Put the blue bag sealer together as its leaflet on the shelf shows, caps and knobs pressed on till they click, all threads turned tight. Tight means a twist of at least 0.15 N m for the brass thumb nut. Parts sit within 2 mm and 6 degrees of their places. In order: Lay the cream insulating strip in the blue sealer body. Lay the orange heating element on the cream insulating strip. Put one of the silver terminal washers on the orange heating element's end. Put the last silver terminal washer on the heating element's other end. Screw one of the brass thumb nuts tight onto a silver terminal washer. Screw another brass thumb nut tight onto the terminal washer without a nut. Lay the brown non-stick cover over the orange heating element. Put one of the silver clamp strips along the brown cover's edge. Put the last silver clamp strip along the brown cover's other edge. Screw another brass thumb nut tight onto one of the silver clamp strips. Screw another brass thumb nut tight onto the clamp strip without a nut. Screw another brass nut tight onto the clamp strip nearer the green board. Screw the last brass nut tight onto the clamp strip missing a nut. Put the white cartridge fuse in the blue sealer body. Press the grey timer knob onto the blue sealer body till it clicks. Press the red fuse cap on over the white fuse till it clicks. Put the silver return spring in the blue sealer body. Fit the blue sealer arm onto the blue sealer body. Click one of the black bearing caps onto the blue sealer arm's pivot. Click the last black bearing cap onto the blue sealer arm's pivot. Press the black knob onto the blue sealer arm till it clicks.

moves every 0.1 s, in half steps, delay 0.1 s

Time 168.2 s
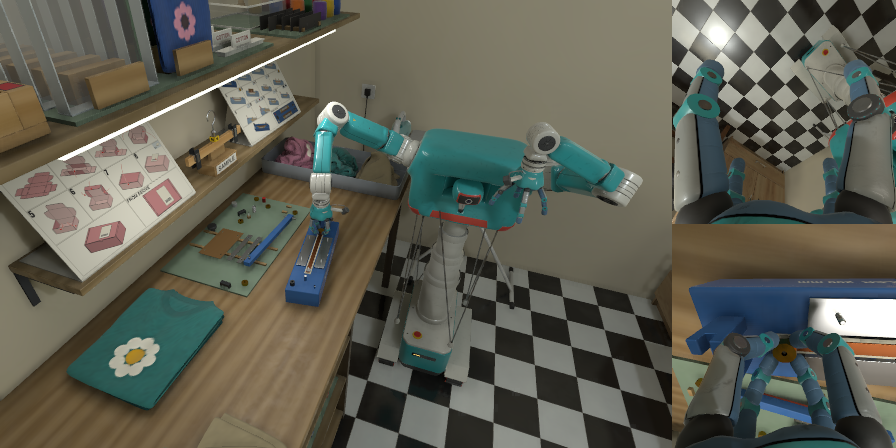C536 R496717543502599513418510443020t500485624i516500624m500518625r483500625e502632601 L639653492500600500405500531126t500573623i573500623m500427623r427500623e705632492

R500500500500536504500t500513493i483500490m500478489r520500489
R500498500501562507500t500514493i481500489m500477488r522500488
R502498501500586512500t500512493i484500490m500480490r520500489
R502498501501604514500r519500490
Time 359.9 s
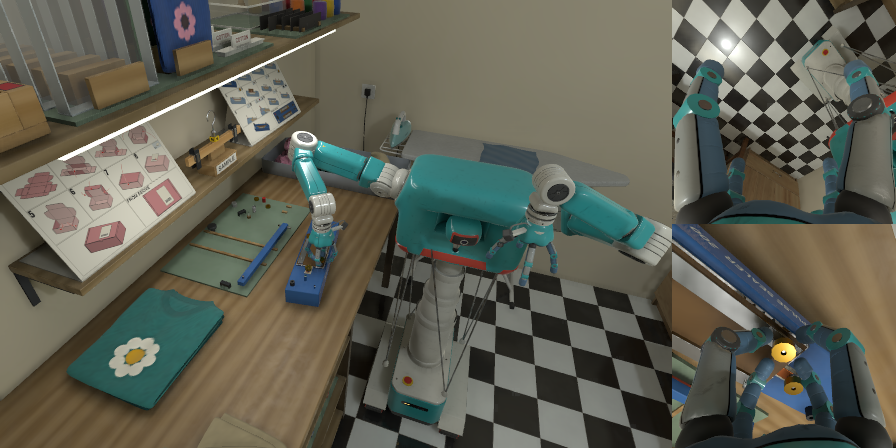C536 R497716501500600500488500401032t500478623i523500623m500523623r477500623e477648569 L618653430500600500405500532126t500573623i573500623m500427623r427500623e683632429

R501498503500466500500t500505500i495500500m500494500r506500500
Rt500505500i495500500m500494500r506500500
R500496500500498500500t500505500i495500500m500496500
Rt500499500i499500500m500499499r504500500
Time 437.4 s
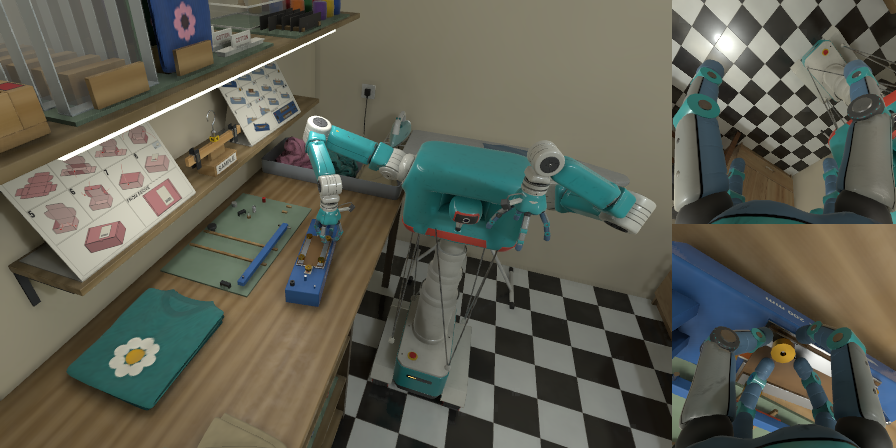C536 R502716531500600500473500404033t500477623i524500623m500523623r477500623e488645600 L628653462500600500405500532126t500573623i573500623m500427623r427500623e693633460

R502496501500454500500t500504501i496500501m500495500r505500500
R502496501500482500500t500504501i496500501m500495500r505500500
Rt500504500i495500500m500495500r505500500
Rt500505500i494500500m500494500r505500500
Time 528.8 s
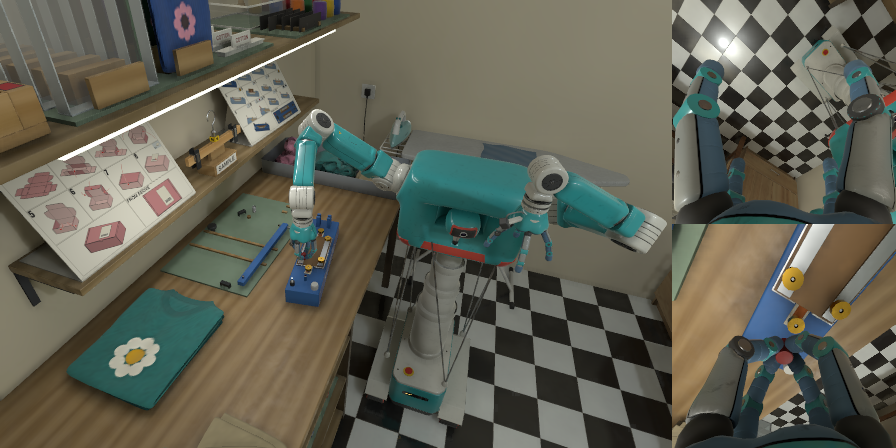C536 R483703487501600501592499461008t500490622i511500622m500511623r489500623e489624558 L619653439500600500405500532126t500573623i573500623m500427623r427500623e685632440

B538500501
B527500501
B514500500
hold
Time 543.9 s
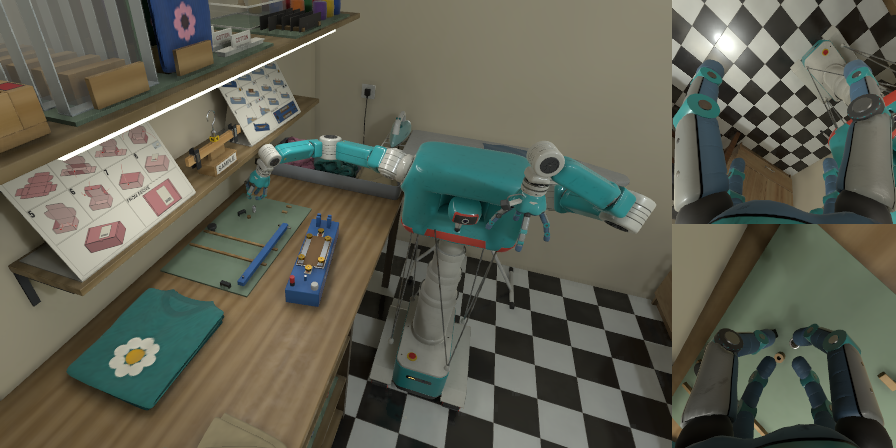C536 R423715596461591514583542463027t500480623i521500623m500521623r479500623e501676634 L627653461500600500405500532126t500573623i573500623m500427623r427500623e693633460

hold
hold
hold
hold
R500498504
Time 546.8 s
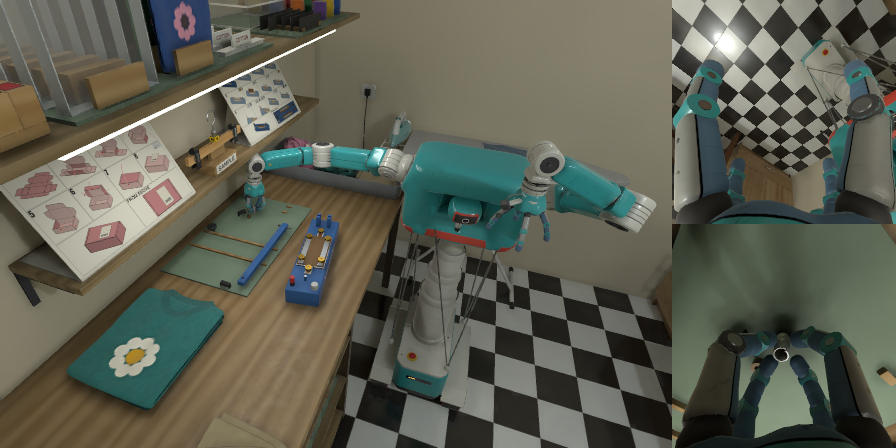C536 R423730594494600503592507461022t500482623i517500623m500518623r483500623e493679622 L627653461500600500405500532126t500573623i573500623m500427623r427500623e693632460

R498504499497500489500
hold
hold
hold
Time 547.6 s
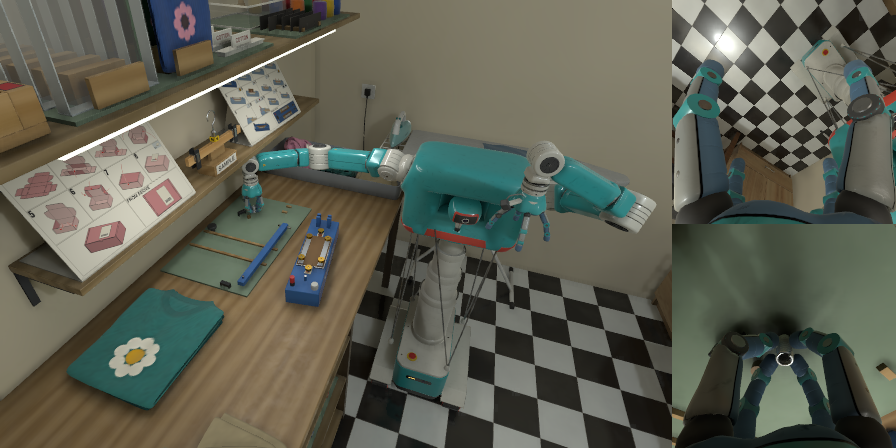C536 R422731594501600501592499461017t500485623i515500623m500516623r485500623e490679617 L627653461500600500405500532126t500573623i573500623m500427623r427500623e693632460

Rt500499499i500500499m500496500
Rm500496500r505500500
Rm500495500r501500500
Rm500495500
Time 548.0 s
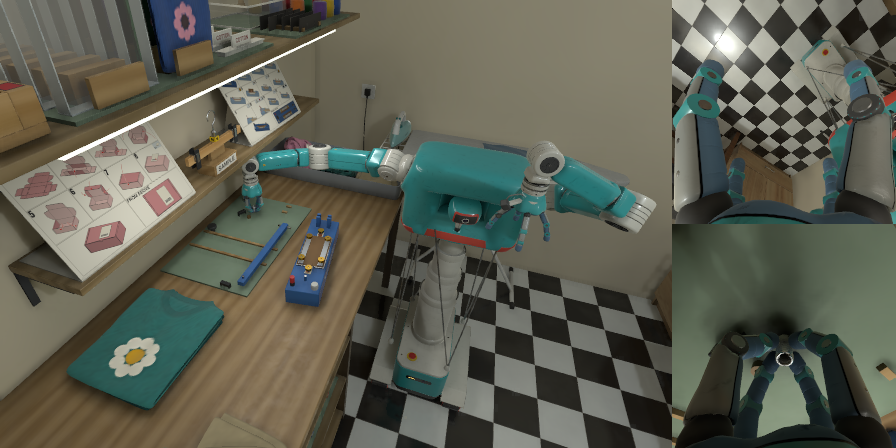C536 R422731594501600501592499461014t500484623i515500623m500512623r488500623e490679617 L627653461500600500405500532126t500573623i573500623m500427623r427500623e693632460

Rt500504498i492500497m500493496r508500496
Rt500513494i481500490m500483489r520500488
Rt500520488i472500481m500474479r529500479
Rt500521487i471500479m500474479r528500478
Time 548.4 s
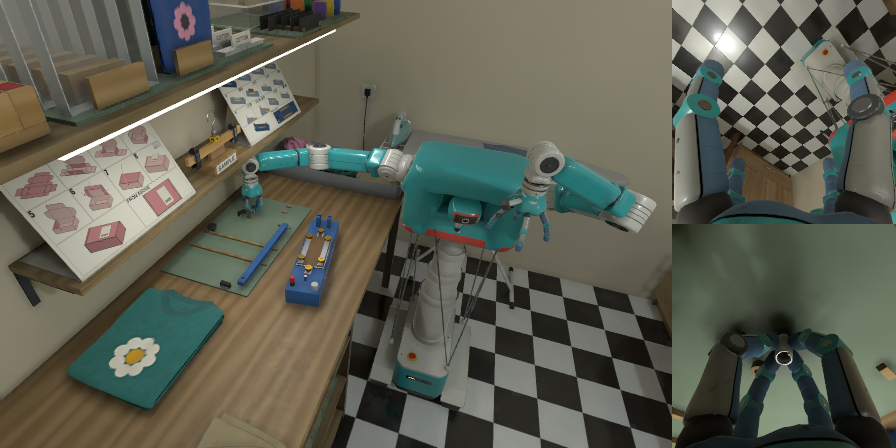C536 R422731594501600501592499461010t500485622i514500623m500509622r491500623e490679617 L627653461500600500405500532126t500573623i573500623m500427623r427500623e693632460

Ri470500478m500476481r525500480
Rm500477482r524500481
Rr524500482
hold
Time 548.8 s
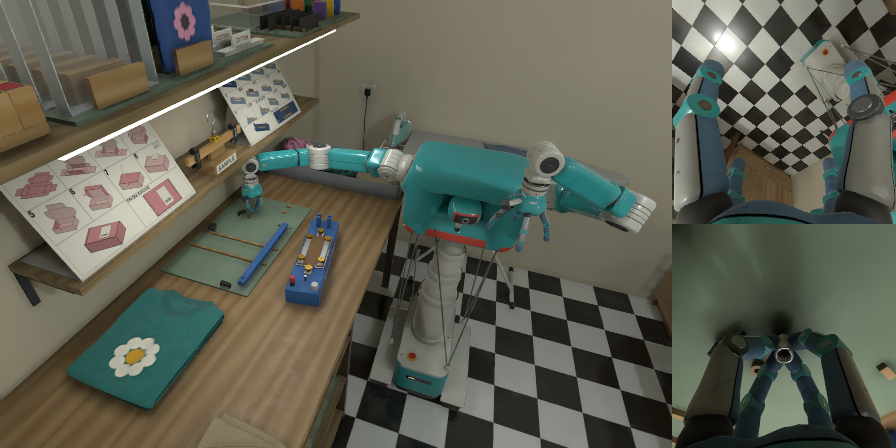C536 R423731594501600501592499461007t500486622i514500623m500507621r494500621e490679618 L627653461500600500405500532126t500573623i573500623m500427623r427500623e693632460

hold
R501492503502500505500
R501486503504500509500i470499478m501478483r523499482
R503488504504500514500
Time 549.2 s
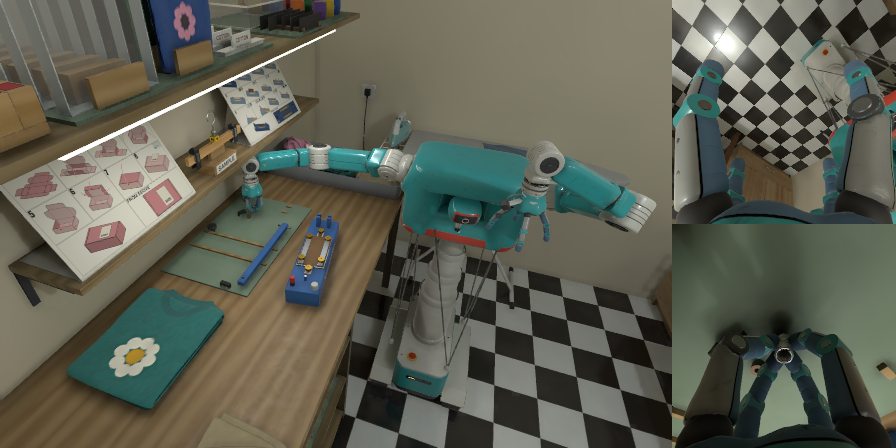C536 R423731594500600501592500461007t500486622i514500623m500507621r494500621e491679618 L627653461500600500405500532126t500573623i573500623m500427623r427500623e693632460

R504492502505500516500t500521486i470499477m501478483r523499482
R504492500506500517500i469499477m501478483r523499482
R504492500505500519500i469499478m501478484r523498483
R504490500505500519500i470498478m502478484r523498483
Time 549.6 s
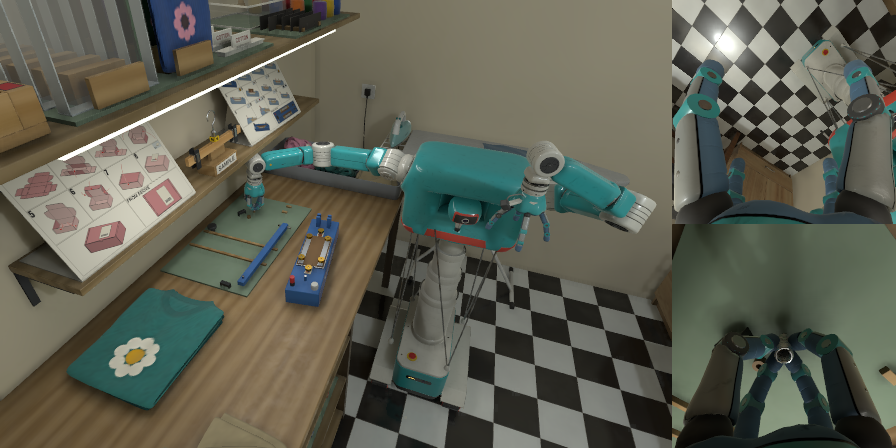C536 R423729594489599505591512461007t500486622i514500622m500507621r494500621e494679624 L627653461500600500405500532126t500573623i573500623m500427623r427500623e693632460

R504490500506500517500i470498478m502478484r523498483
R503486499506500517500i470498478m502478484r523498483
R506480497506500517500i470498478m502478484r523498483
R513466489505500516500i470498477m502478484r523498483
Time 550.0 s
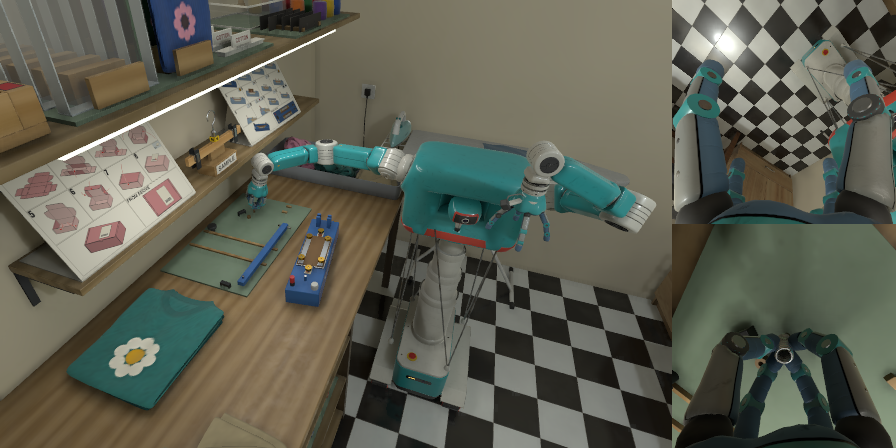C536 R424727594475596510589527462007t500486622i514500622m500506621r494500621e497679629 L627653461500600500405500532126t500573623i573500623m500427623r427500623e693632460

R522454478501500510500i470498477m502479484r522498483
R533458461498500492500t501521486i470498477m503479484r522498483
R542472445491500475500t501521486i470498477m503479484r522497484
R543484439487500465500t501521486i469498477m503479485r522497484
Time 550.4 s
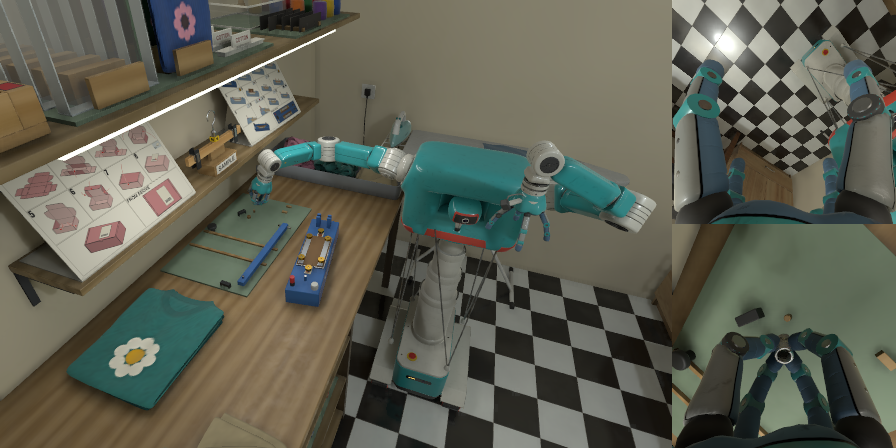C536 R428720589471595511587531462007t500486622i514500622m500507621r494500621e498676631 L627653461500600500405500532126t500573623i573500623m500427623r427500623e693632460

R543490444488500464500t501521486i469498477m503479485r522497484
R539494451490500469500t501521486i469497477m503479485r522497484
R533496457491500475500t501521486i469497477m503479485r522497484
R526498466t501521486i469497477m503479485r522497485
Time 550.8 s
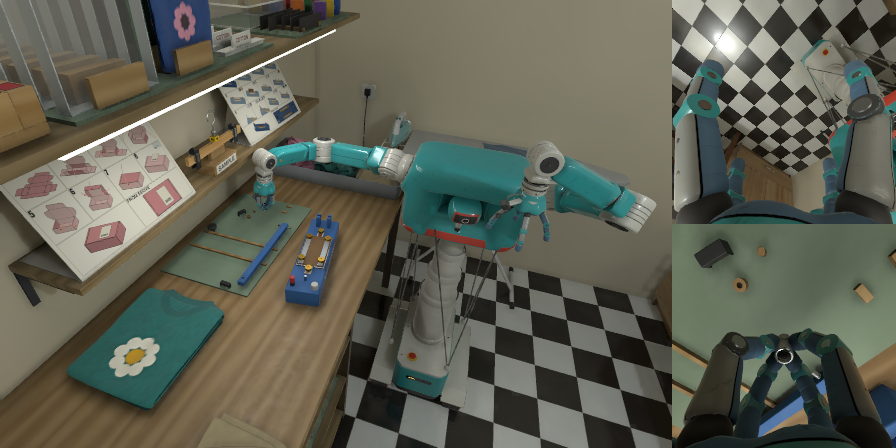C536 R438717576495600503592506461007t500486622i514500622m500507621r494500621e494675624 L627653461500600500405500532126t500573623i573500623m500427623r427500623e693632460

R520498477t501521486i469497477m503479486r521497485
R513498489t501521486i469497477m503480486r521497485
R504498497498500499500t501521486i469497477m503480486r521497485
Rt501521486i469497476m503480485r521497485
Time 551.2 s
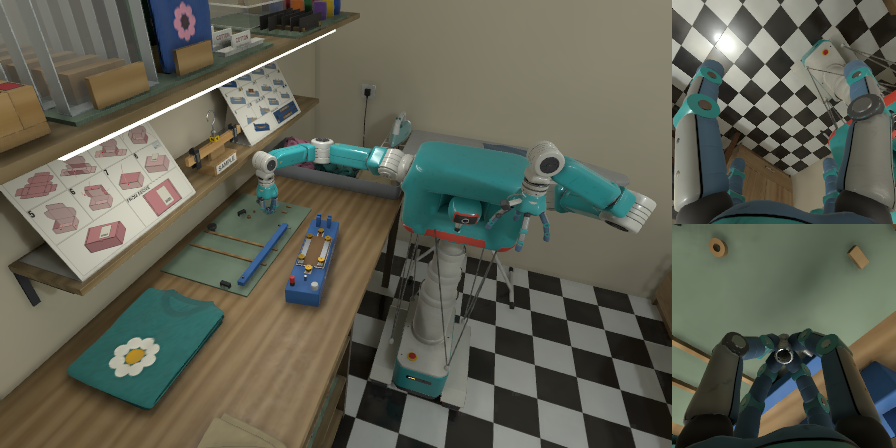C536 R443717570501600501592500461007t500486622i514500622m500507621r493500621e492675622 L627653461500600500405500532126t500573623i573500623m500427623r427500623e693632460

Rt501521485i469497476m504480485r521497485
R503496499t501521485i469497476m504480485r521497485
R515492485t501521486i469497476m504480486r521497485e498490499
R530488466t501521486i469497476m504480486r521497486e496474498
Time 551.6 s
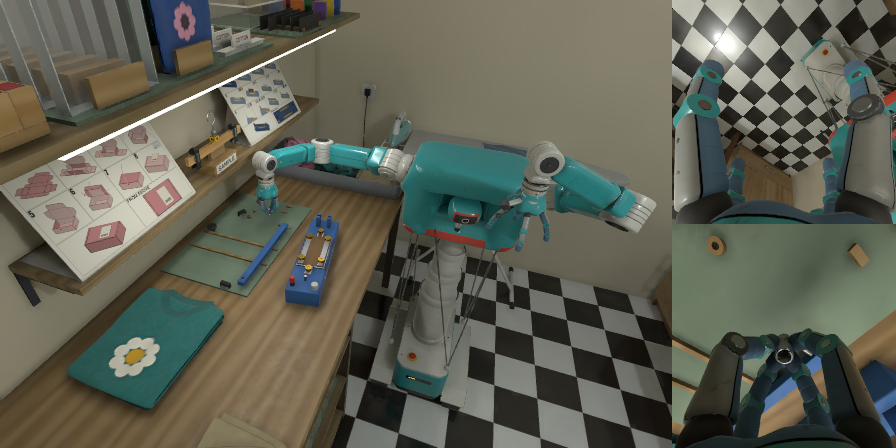C536 R443717570501600500592499461007t500486622i514500622m500507621r493500621e492675622 L627653461500600500405500532126t500573623i573500623m500427623r427500623e693632460

R546482446t501521486i469497476m504480486r521496486
R558478432t501521486i469497476m504481486r520496486
R562476425t501521486i469497476m504481487r520496486
R565476424t501521486i469497476m504481487r520496486
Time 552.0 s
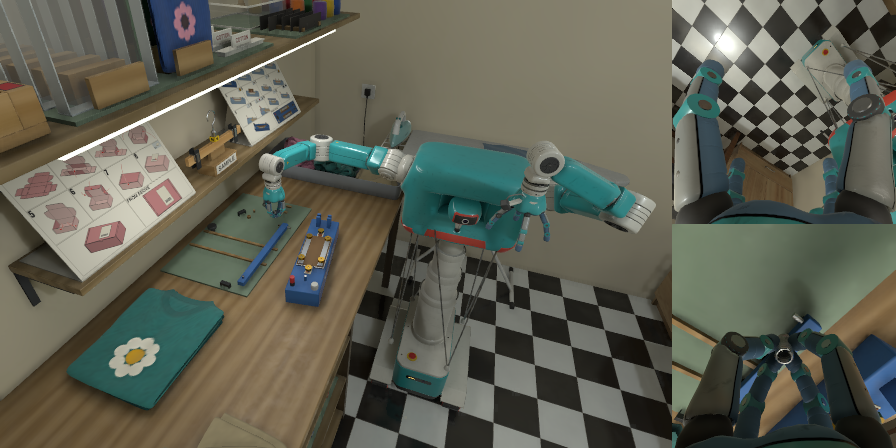C536 R452714559501600501592499461007t500486622i514500622m500507621r493500621e491670620 L627653461500600500405500532126t500573623i573500623m500427623r427500623e693633460

R565474424t501521486i469497476m504481487r520496486
R565474424t501521485i469497475m504481486r520496486
R565476424t501521485i469497475m504481486r520496486
R565476424498500499500t501521486i469497476m504481487r520496487
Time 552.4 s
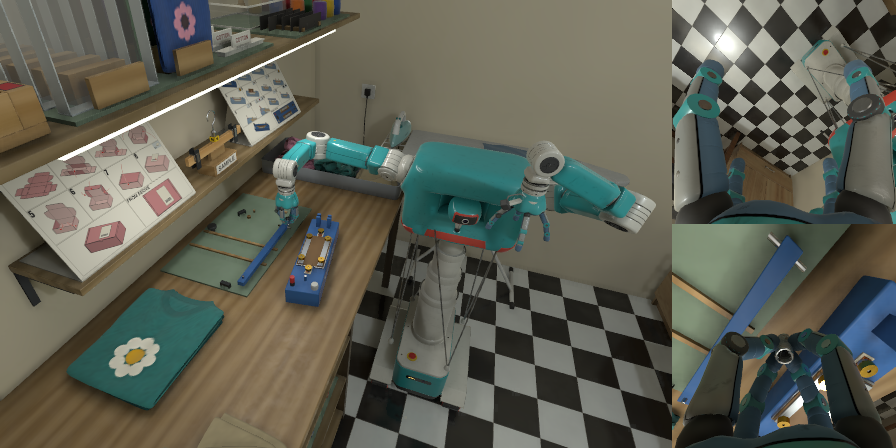C536 R467709543501600501592500461007t500486622i514500622m500507621r493500621e487663611 L627653461500600500405500532126t500573623i573500623m500427623r427500623e693633460

R565476424t501521485i469497475m504481487r520496486
R566480422t501521485i469496475m505482487r520496486
R566486422t501521485i469496475m505482487r520496486
R566492427t501521486i469496476m505482488r519496487
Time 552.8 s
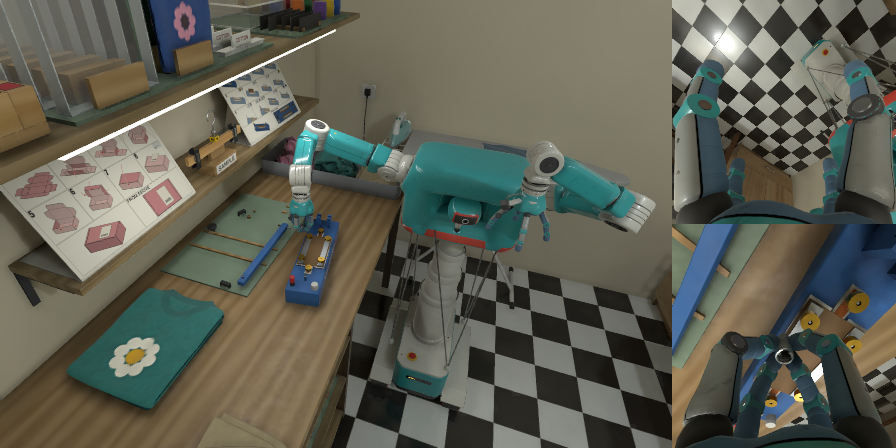C536 R479706528501600501592500460007t500486621i514500622m500507621r493500622e487645597 L627653461500600500405500532126t500573623i573500623m500427623r427500623e693633460

R559496434t501521486i469496475m505482487r519496487e531428419
R549498445498498499500t501521486i468496475m505482488r519496487
R534498459t501521486i468496475m505482488r519496487
R522496473t501521486i468496475m505482488r519495487
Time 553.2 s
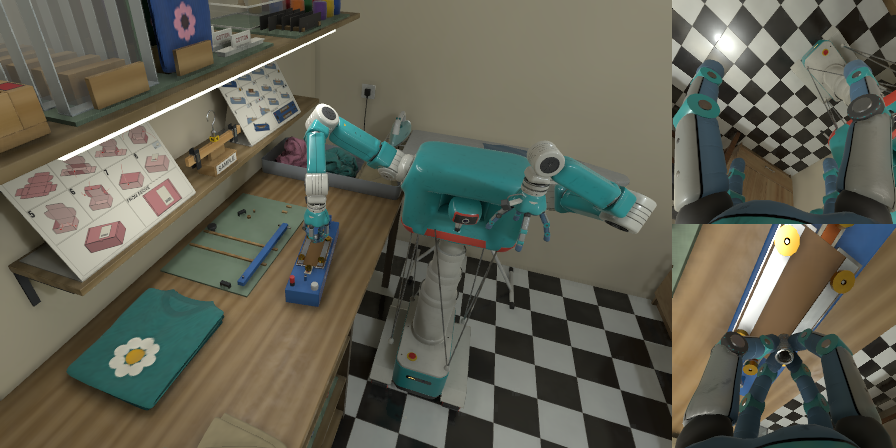C536 R494705511501600502592500460007t500486621i514500622m500507621r493500622e494627579 L627653461500600500405500532126t500573623i573500623m500427623r427500623e693632460

R510496490t501519488i471496478m505485491r516495490
Rt501516491i475496483m506491495r510495495
Rt501516491i475496483m506491495r510495495
Rt501518489i474496482m506490494r511495494
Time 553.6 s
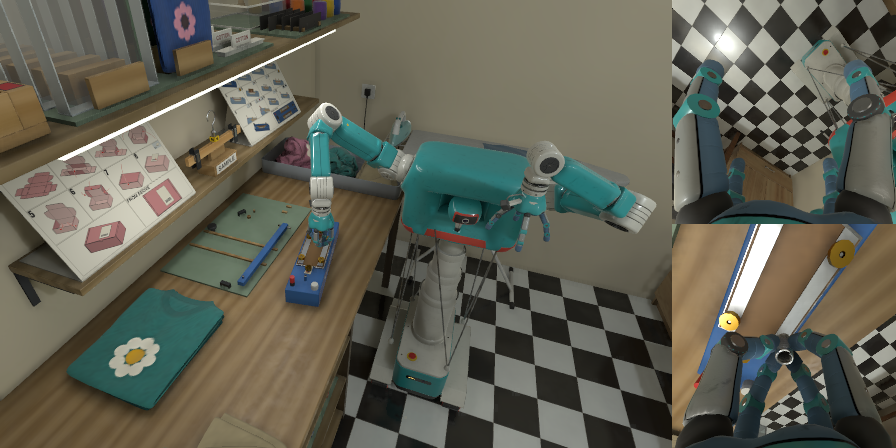C536 R497705508501600501592500461008t500486621i514500622m500507622r493500622e496625575 L627653461500600500405500532126t500573623i573500623m500427623r427500623e693632460

R502498501t501518489i472496480m506490494r511495493
Rt501518489i472496480m506490494r512495493 B509500500
Rt501518489i473496480m506490494r512495493 B524500501
Rt501518489i473496481m506490494r512495494 B538500501
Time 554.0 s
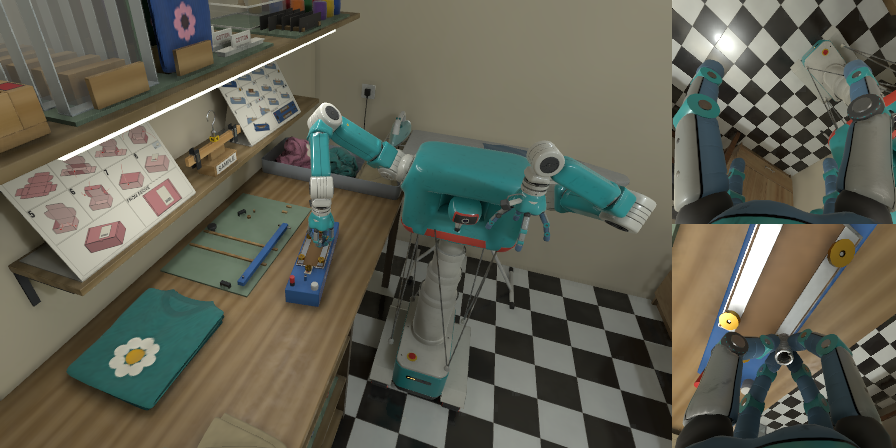C536 R497704507501600501592499461008t500486622i514500622m500508622r492500622e495625573 L627653461500600500405500532126t500573623i573500623m500427623r427500623e692632459

Rt501518489i473496481m506490494r511495494 B546500501
Rt501518489i474496481m506490494r512495493 B548500501
Rt501518489i473496481m506490494r512495493 B543500502
Rt501518489i473496481m506490494r512495493 B533500502
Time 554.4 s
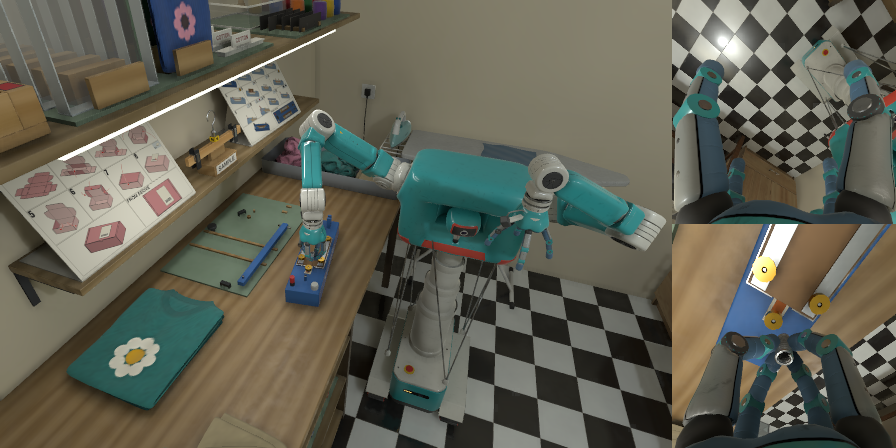C536 R490705488501600501592499461008t500486622i514500622m500508622r492500623e489625556 L621654441500600500405500532126t500573623i573500623m500427623r427500623e686632441

Rt501518488i474496481m506490494r512495493 B518500502
Rt501518488i474496481m506490494r512495493
Rt501518488i474496481m506490494r511495493
Rt501518489i474495482m506490494r511495493
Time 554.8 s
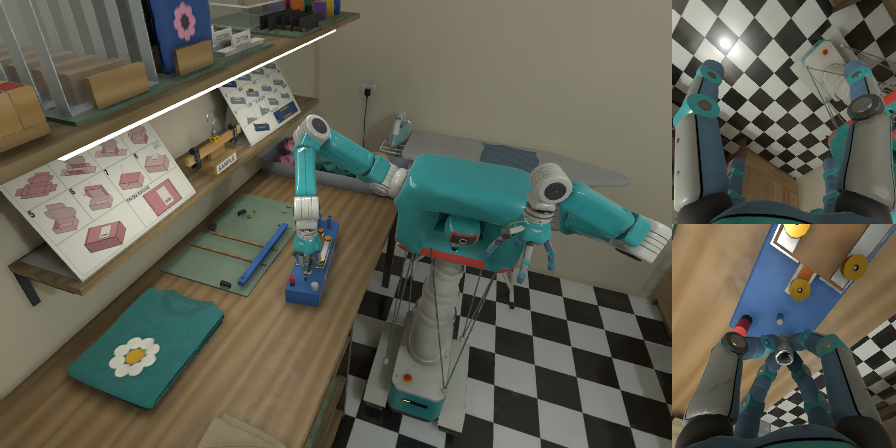C536 R488705479501600501592499461008t500486621i514500622m500508622r492500622e486625547 L618653433500600501405500532126t500573623i573500623m500427623r427500623e684632433

Rt501517489i474495482m506490494r511495493
Rt501517490i474495482m506490494r511495494
Rt501518489i474495481m506490494r511494494
Rt501518489i474495481m506490494r511494494
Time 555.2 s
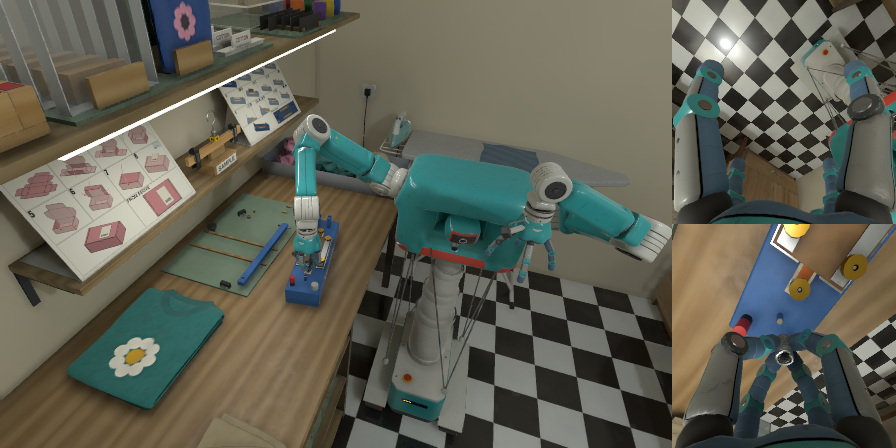C536 R488705479501600501592499461008t500486621i514500622m500508622r492500622e486625547 L618653433500600500405500531126t500573623i573500623m500427623r427500623e684632432

Rt501518489i474496481m506490494r511494494
Rt501518489i474495482m506490494r511494494
Rt501518489i474495482m506490494r511494494
R495508504t501518489i474495482m506490494r511494494
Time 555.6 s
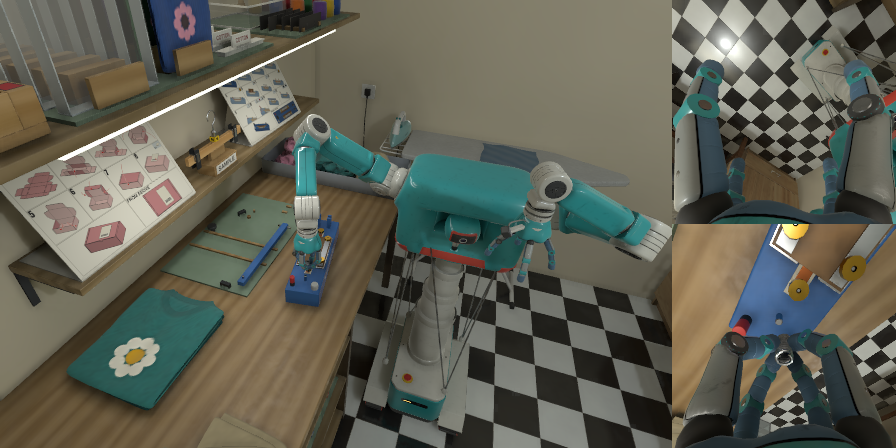C536 R488705479501600501592499461008t500486621i514500622m500508622r492500622e486625547 L618653433500600500405500531126t500573623i573500623m500427623r427500623e684632433

R490522506t501518489i474495482m506490494r511494494
R490528506t501518489i474495481m506490494r511494494
R494524503t501518489i474496481m506490494r511494494
R499514502t501518489i474496482m506490494r511494494
